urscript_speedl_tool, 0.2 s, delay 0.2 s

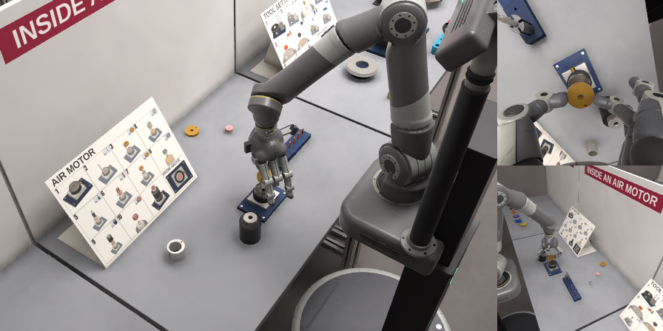R 58 1189 1140, 2 100 0, 44 0 -90, 40, tips 0 -32 159, 30 94 176, 0 32 160, -30 95 176. Base. Camera 1311, 1 71 70, 100 -1 0

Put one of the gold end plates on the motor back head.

speedl(in_tool([-0.010, -0.005, 0.048, 0.00, 0.00, 0.00]), a=5)
rq_move(212)
set_thumb([0.000, 0.000, 0.000])
set_index([0.000, 0.000, 0.000])
set_middle([0.000, 0.000, 0.000])
set_ring([0.000, 0.000, 0.000])
set_base([0.000, 0.000, 0.00])
